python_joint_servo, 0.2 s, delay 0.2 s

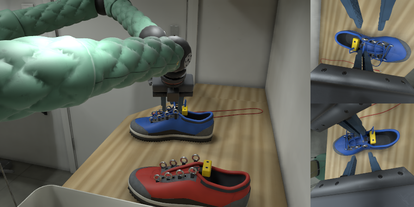R joints 98 21 -100 92 112 -58 -33, 792 148 139, -6 47 -88, 99 13 0, 36. L joints 111 51 -114 113 -98 64 -26, 790 229 131, 34 -8 -94, -94 -2 -34, 4. Torso joints 548. Base. Camera 862 -610 467, -15 91 -38, 99 15 -1
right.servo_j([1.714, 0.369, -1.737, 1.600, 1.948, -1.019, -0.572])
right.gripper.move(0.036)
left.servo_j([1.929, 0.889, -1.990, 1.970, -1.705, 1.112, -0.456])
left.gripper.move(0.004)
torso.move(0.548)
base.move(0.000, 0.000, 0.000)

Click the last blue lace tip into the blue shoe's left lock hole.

right.servo_j([1.711, 0.365, -1.737, 1.595, 1.947, -1.020, -0.572])
right.gripper.move(0.014)
left.servo_j([1.922, 0.896, -1.985, 1.969, -1.700, 1.096, -0.465])
left.gripper.move(0.000)
